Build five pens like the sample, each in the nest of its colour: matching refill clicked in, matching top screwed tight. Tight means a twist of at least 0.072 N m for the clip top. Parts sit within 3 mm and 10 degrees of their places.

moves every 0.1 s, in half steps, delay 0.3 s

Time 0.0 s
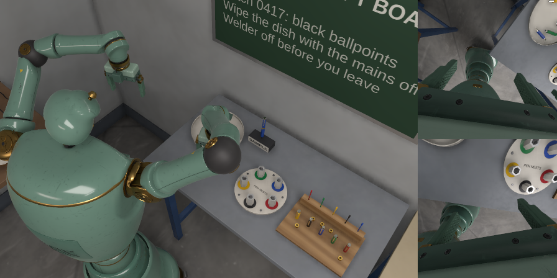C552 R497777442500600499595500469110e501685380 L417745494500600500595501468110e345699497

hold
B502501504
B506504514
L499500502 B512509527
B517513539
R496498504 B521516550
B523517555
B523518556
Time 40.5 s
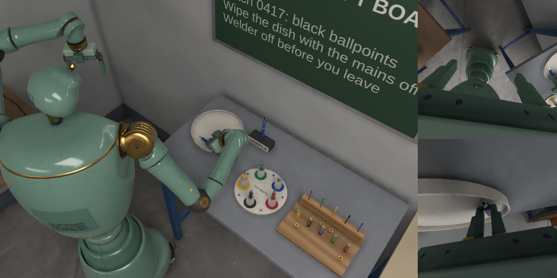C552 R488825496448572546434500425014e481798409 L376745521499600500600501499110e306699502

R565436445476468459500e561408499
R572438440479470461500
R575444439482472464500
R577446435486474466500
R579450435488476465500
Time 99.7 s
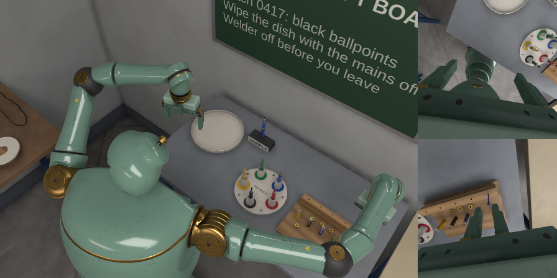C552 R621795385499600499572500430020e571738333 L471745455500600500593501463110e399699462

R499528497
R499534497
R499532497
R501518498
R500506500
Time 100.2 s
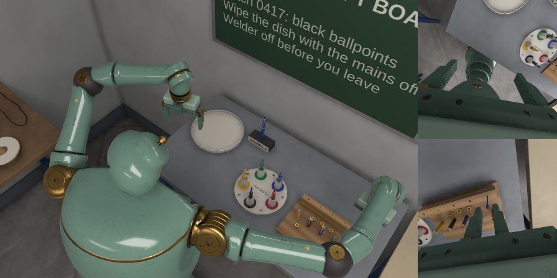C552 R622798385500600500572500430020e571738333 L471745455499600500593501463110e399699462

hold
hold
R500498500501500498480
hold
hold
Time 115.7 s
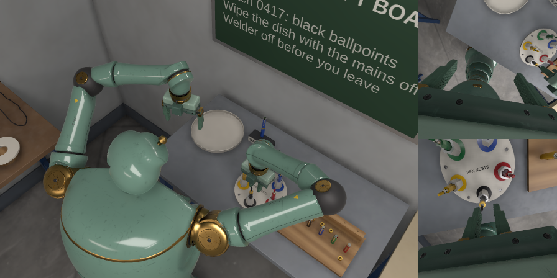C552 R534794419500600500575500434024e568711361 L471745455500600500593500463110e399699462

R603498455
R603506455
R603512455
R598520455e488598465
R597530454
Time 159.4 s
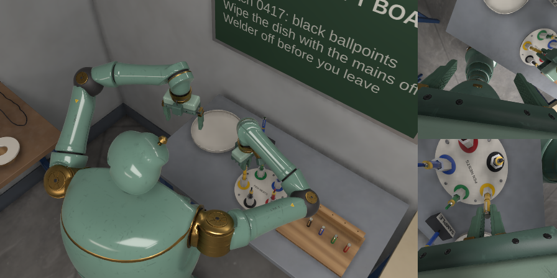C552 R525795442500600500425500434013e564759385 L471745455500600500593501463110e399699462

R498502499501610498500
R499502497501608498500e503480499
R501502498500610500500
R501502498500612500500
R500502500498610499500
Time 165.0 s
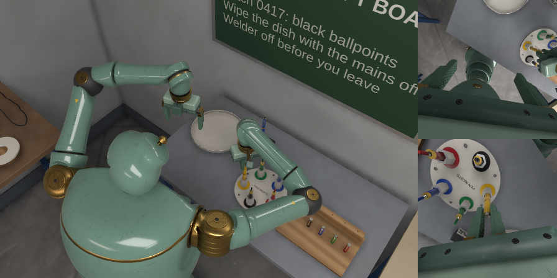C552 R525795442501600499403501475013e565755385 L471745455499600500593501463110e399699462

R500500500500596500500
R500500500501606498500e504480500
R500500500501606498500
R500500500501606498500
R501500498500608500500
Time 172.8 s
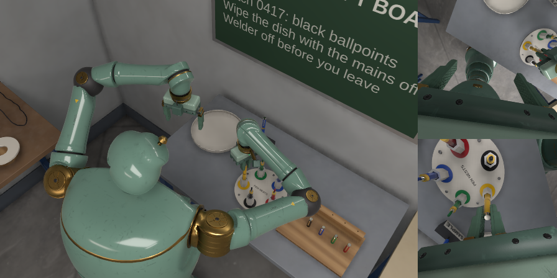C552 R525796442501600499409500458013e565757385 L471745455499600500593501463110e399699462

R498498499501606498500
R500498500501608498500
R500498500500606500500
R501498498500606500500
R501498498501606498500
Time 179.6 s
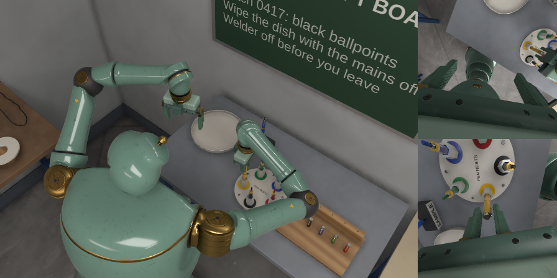C552 R525796442501600500448500414023e564761385 L471745455500600500593501463110e399699462

hold
hold
hold
R498500499500508500500
R498500499500546500500e503492499
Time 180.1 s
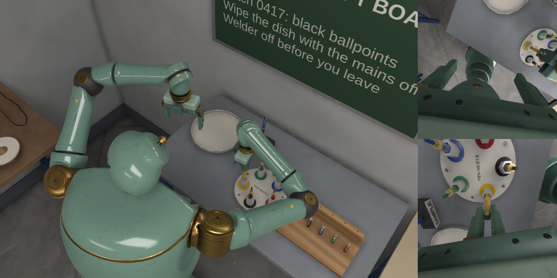C552 R525796442501600500450500413013e564761385 L471745455499600500593501463110e399699462

R498500499500586500500
R500500500500602500500
R500498500500606500500
R500498500500608500500
R500498500500610500500
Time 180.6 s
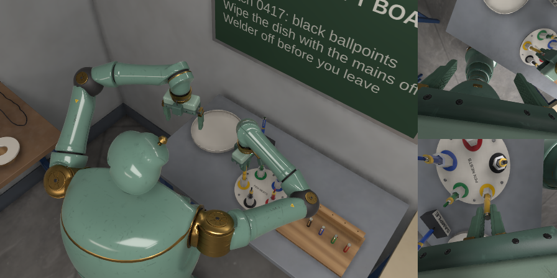C552 R524796442501600500425501434013e565758385 L471745455499600500593501463110e399699462

R501498498501608498500e503480499
R501498498501608498500
R501500498498606499500
R500500500498606499500
R500498500499608497500
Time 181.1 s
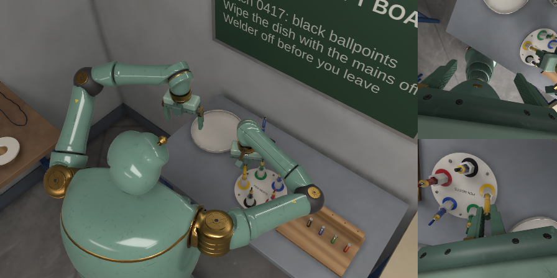C552 R524796442500600500404501527013e566751384 L471745455499600500593501463110e399699462

R499498497499610497500
R499498497500608500500
R501498498500608500500
R501498498498606499500
R499498497498608499500
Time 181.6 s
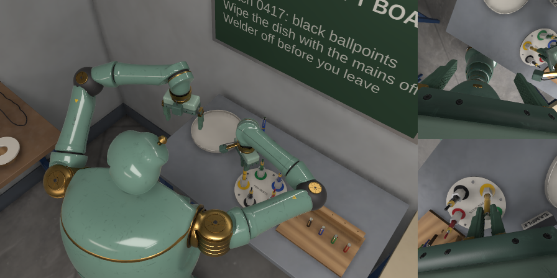C552 R524796442501600499469501595013e567745384 L471745455499600500593501463110e399699462

R499498497498608499500
R499498497500610500500
R499498497500608500500
R498498499500606500500
R498498499497606501500
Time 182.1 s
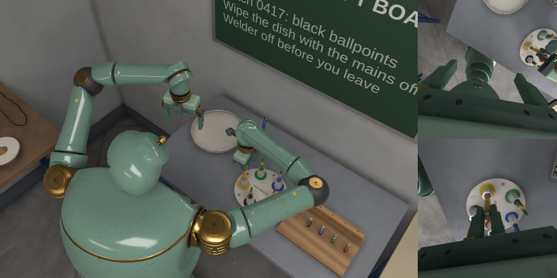C552 R525796442501600499564500577013e567739384 L471745455499600500593501463110e399699462

R498498499499606502500
R499498497500596500500
R499498497500580500500
R498498499500558500500
R498498499500542500500
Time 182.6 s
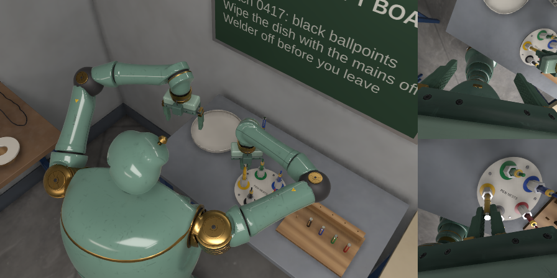C552 R525796442500600499599500490013e567733385 L471745455499600500593501463110e399699462

R498498499500524500500
hold
R498498499500494500500
hold
hold
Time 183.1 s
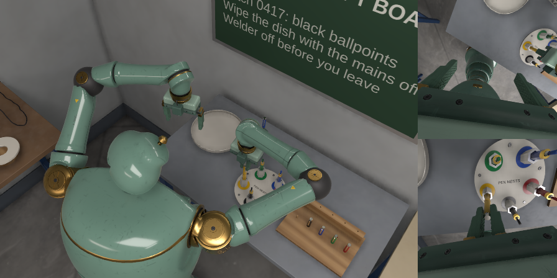C552 R525796442500600499583499444013e566730385 L471745455499600500593501463110e399699462

hold
hold
R498498499500500500511
hold
hold
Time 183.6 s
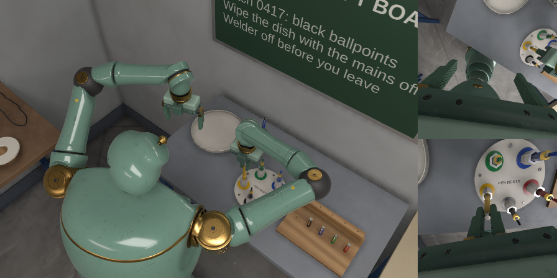C552 R525796442500600499584499446013e566730385 L471745455499600500593501463110e399699462

R501500498
R501486498
R501460498502496501500
R505450494502474501500
R515460487502438501500
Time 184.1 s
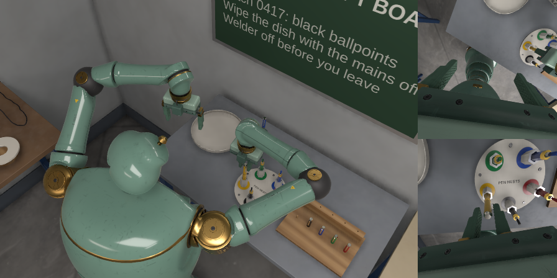C552 R525796442500600499584499446024e566730385 L471745455499600500593501463110e399699462

R530480475500412500500
R547494463500402500500
R563506451501400498500
R574512441501400498500
R582518434501404498500
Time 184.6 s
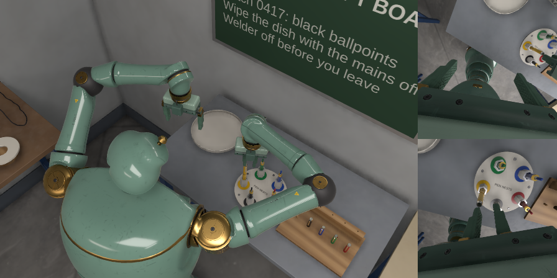C552 R529787438500600500600500492024e568729379 L471745455500600500593500463110e399699462

R583522432498410499500
R583526432498412499500
R585528433499412497500
R585530433501412498500
R582532434501412498500
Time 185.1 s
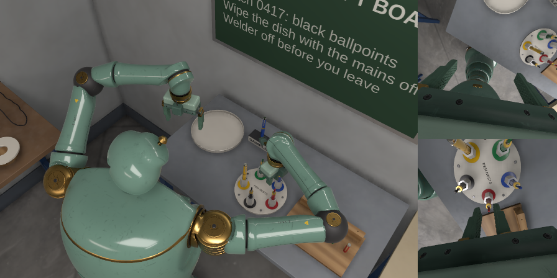C552 R549791422499600500570501571024e574737356 L471745455500600500593500463110e399699462

R579534436501408498500
R577536440501402498500
R566536448501400498500
R552534459499402497500
R534528472499412497500
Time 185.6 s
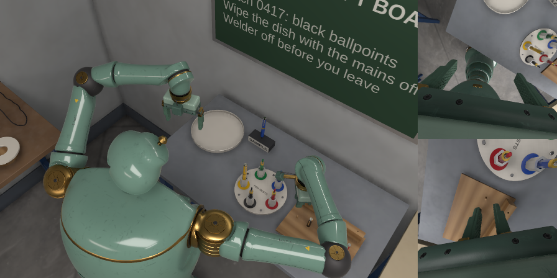C552 R571800405499600500495500600024e571740334 L471745455500600500593500463110e399699462

R519520485501432498500
R508512493501456498500
R502506496500480500500
R498500499500494500500
hold
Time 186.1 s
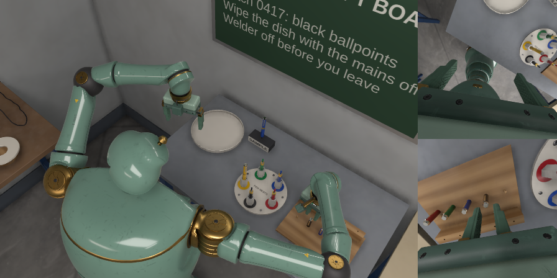C552 R582808397500600500428500569024e569740327 L471745455500600500593501463110e399699462

hold
R501516498
R499536497
R499542497
R498538499
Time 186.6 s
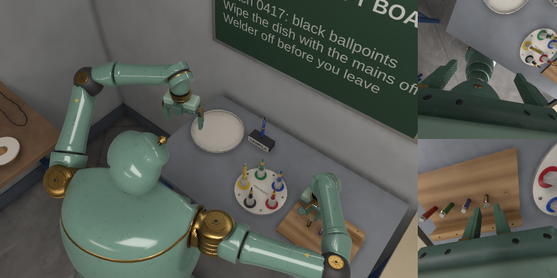C552 R582808397500600500424500565024e569740327 L471745455499600500593501463110e399699462

R500522500
hold
hold
R498498499500500500476
hold
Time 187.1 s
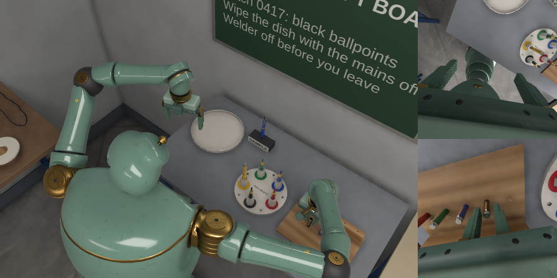C552 R582817396500600500424500565024e570741328 L471745455499600500593501463110e399699462

hold
hold
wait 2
R500476500
R496452500500494500500
R478440509500464500500
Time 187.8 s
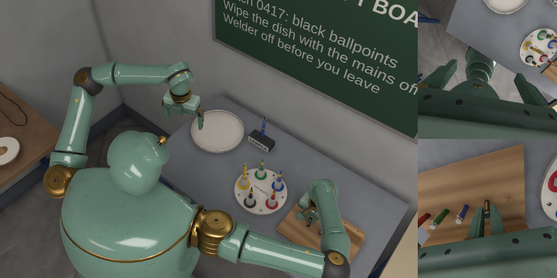C552 R582817396500600500424500565013e570741328 L471745455499600500593501463110e399699462

R456444521500434500500
R436446531500424500500
R422448535500430500500
R416452539498440499500
R412454541499444502500
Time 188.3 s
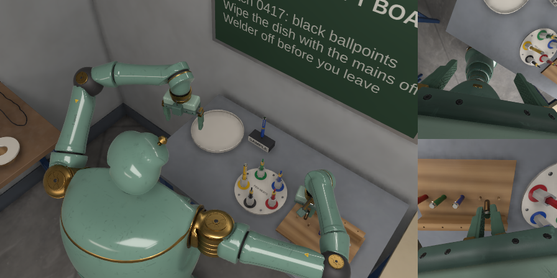C552 R576805399500600500408500538013e569740327 L471745455499600500593501463110e399699462

R412458541499446502500
R412460541499446502500
R410462542500444500500e510496579
R411464540500440500500e506490581
R413472539500432500500
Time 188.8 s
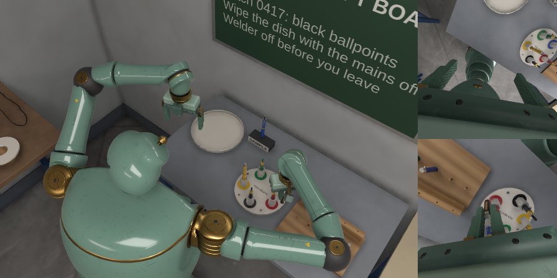C552 R553793410501600500401501484013e572741338 L471745455499600500593501463110e399699462

R421484537499428502500
R445496524501436503500
R470506512501450503500
R489506504502472501500
hold
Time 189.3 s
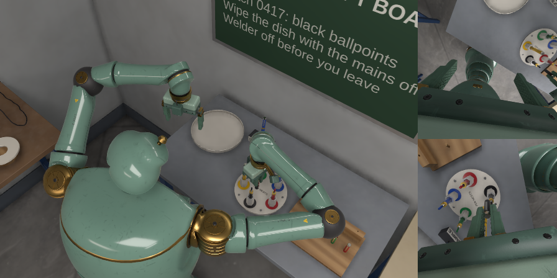C552 R532786420501600500427500431013e573740360 L471745455499600500593501463110e399699462

hold
hold
hold
hold
R503500499
hold
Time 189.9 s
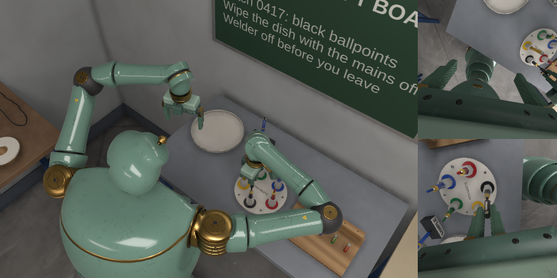C552 R529787421500600500441500420013e573741364 L471745455499600500593501463110e399699462

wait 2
R497508501498500499500
R496520503
R497526501
R498526499
R499516497
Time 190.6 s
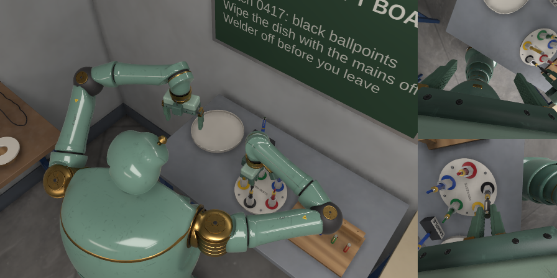C552 R530788422500600500441500420013e573741364 L471745455499600500593501463110e399699462

R501506498500500500500
R500500500
hold
hold
hold
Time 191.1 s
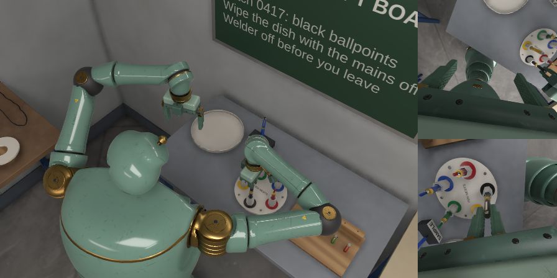C552 R530793422500600499440500420013e573744364 L471745455499600500593501463110e399699462

R498500499
R498502499
R499506497
R499508497
R498508499
R498506499500508500500
R500504500500546500500
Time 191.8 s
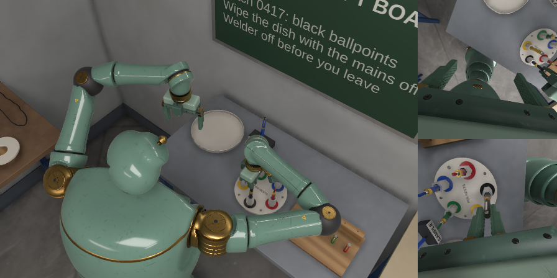C552 R529794422500600499441500420013e573744364 L471745455499600500593501463110e399699462

R500502500500586500500
R500502500500608500500
R500502500500610500500
R500502500500614500500
R500502500500614500500
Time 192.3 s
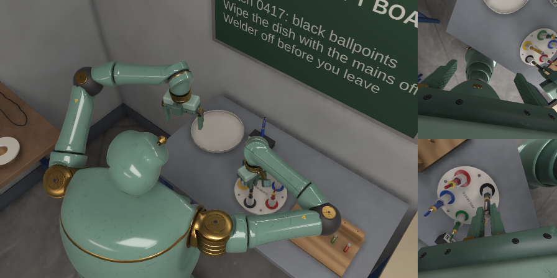C552 R529795422500600499413500450013e573744364 L471745455500600500593501463110e399699462

R501502498501612498500
R501502498499612497500
R500502500498614499500e502480501
R500502500500612500500
R500502500500612500500
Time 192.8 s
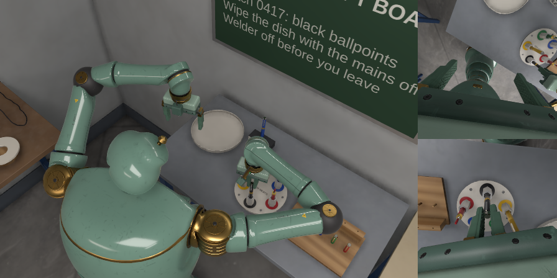C552 R529795422500600500412500548013e573741364 L471745455500600500593501463110e399699462

R498502499500610500500
R498502499498612499500
R500502500498612499500
R500502500500614500500
R501502498500612500500
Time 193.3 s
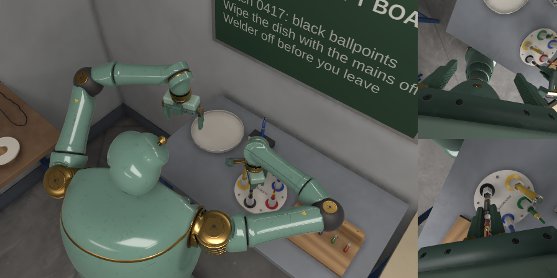C552 R529795422500600500495500600013e573737364 L471745455500600500593501463110e399699462

R499502497500612500500
R500502500498612499500
R500502500498612499500
R498502499500612500500e496478503
R499502497501612498500
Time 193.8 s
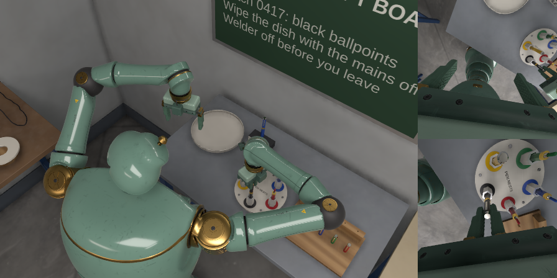C552 R529795422500600500583500556013e573734364 L471745455499600500593501463110e399699462

R499502497500602500510
R500502500500564500500
R500502500500526500500
hold
R499498497500492500500
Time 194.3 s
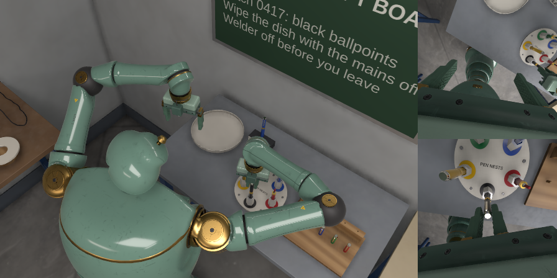C552 R529795421500600499593499464023e572729365 L471745455499600500593501463110e399699462

R500498500500456500500
R500498500499416502500
R500498500499398502500
R498500499500392500500
R499500497500394500500
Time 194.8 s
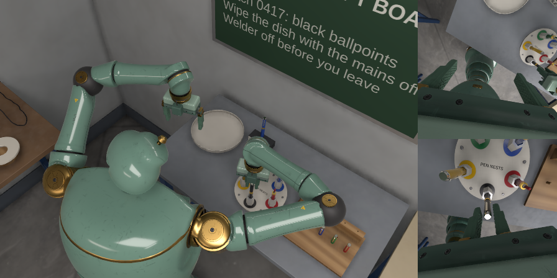C552 R529795422500600499598499479023e572730365 L471745455500600500593501463110e399699462

R498500499500394500500
R500498500500394500500
R500500500500394500500
R501500498500394500500
R499500497500392500500
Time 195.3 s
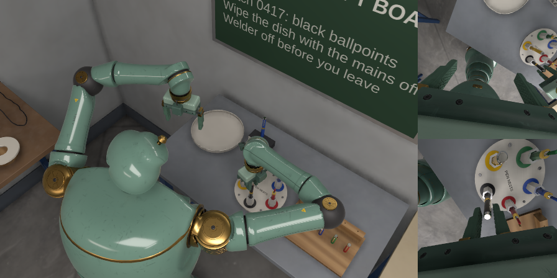C552 R529795422500600499572501570023e572734365 L471745455500600500593501463110e399699462

R498498499500392500500
R500498500499394502500
R500500500499394502500
R500500500502394501500e501506498
R500500500502392501500
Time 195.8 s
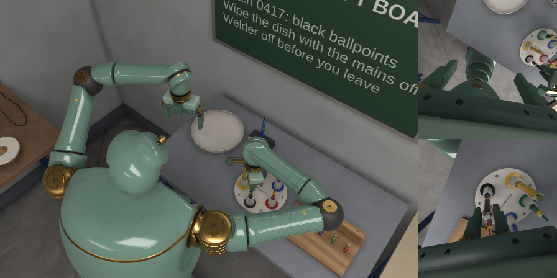C552 R529795422501600499482501598023e573737365 L471745455500600500593501463110e399699462

R500498500500392500500
R498498499500394500500
R499500497499394502500
R499500497499392502500
R500500500502402501500
